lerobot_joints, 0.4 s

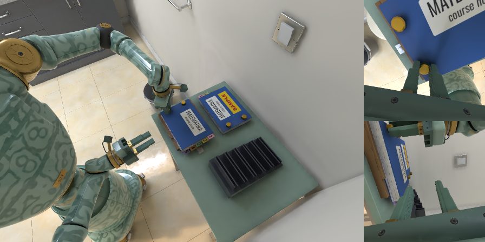R joints 61 -2 -114 90 -29 -74 -144, 401 207 129, 70 71 2, -8 5 100, 40. L joints 43 67 -52 106 100 -101 -114, 414 388 70, 0 1 -100, 2 -100 -1, 18. Torso joints 344. Base. Camera 644 -60 750, -19 50 -85, 97 23 -8
{"right_j1.pos": 60.6, "right_j2.pos": -1.8, "right_j3.pos": -113.8, "right_j4.pos": 89.9, "right_j5.pos": -28.9, "right_j6.pos": -74.0, "right_j7.pos": -143.6, "right_grip.pos": 37, "left_j1.pos": 43.4, "left_j2.pos": 67.3, "left_j3.pos": -51.6, "left_j4.pos": 106.5, "left_j5.pos": 99.7, "left_j6.pos": -101.1, "left_j7.pos": -114.0, "left_grip.pos": 17, "t1.pos": 343.7, "forward.pos": 0.0, "left.pos": 0.0, "turn_left.pos": 0.0}

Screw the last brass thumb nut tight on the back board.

{"right_j1.pos": 60.6, "right_j2.pos": -1.8, "right_j3.pos": -113.8, "right_j4.pos": 90.0, "right_j5.pos": -28.9, "right_j6.pos": -74.0, "right_j7.pos": -143.6, "right_grip.pos": 37, "left_j1.pos": 41.8, "left_j2.pos": 67.0, "left_j3.pos": -49.7, "left_j4.pos": 106.4, "left_j5.pos": 99.7, "left_j6.pos": -101.7, "left_j7.pos": -160.2, "left_grip.pos": 0, "t1.pos": 343.7, "forward.pos": 0.0, "left.pos": -0.1, "turn_left.pos": 0.0}
